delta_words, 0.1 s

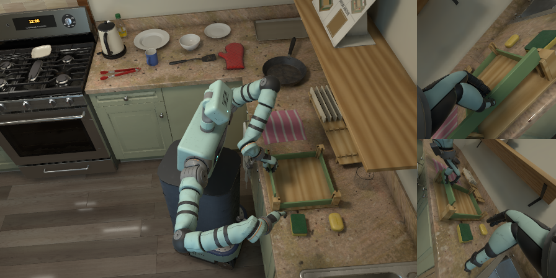R 171 1279 650, 17 98 14, 76 -22 61, 81, tips 13 -10 103, 18 89 104, 3 90 105. L 202 1387 980, 7 100 -3, -100 7 0, 2, tips 13 -32 104, 17 -47 105, 3 -47 105. Base. Camera 2421, -5 76 65, 100 7 0

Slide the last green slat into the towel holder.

R right 0 tipaway 0t500500500i500500500m500500500 L down 5 close 2t503480491i500513495m501507497 B500500500
